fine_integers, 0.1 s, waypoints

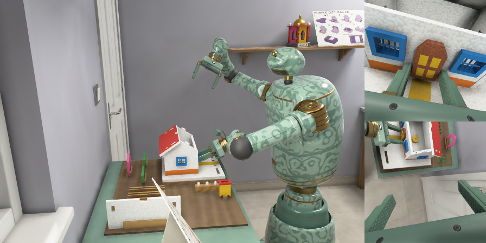R 467 -242 1201, 47 29 -83, 86 8 51, 110. L 529 -5 874, 92 0 -40, 0 -100 1, 48. Base. Camera 701 1462 1479, -6 -96 -28, -100 8 -3
46682,-24180,120074,18540,21717,8191,11000,52917,-505,87383,26221,68,17244,4833,0,0,0

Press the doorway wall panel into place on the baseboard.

46710,-24147,120082,18543,21716,8190,11000,52927,-558,87360,26221,48,17203,4833,-73,8,0
